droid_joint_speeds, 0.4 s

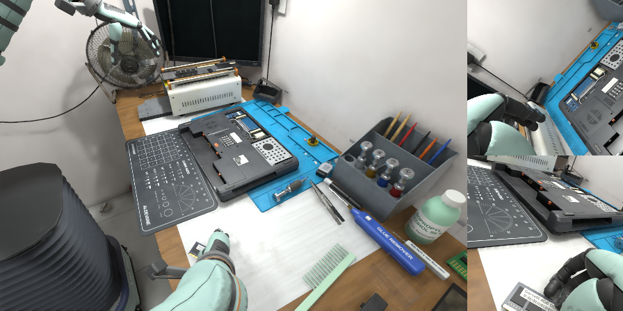R joints 19 90 -9 98 145 -63 -10, 495 -370 -2, -24 36 -90, 84 55 0, 17, tips 14 17 90, 15 57 91, 5 36 62. L joints 147 54 -86 106 124 -102 116, 523 22 273, 0 0 -100, -100 0 0, 81, tips 13 10 103, 18 -89 104, 3 -90 105. Torso joints 85. Camera 449 -592 477, 35 64 -68, 87 -49 -2

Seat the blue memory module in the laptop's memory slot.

[0.00, 0.01, 0.01, 0.00, 0.01, -0.01, 0.01, 0.86, 0.000, 0.006, -0.002, 0.000, -0.007, -0.002, 0.000, 0.000, -0.010, 0.00, 0.00, 0.00, 0.00, 0.00, 0.00, 0.00, 0.00, 0.000, 0.000, 0.000, 0.000, 0.000, 0.000, 0.000, 0.000, 0.000, 0.000]
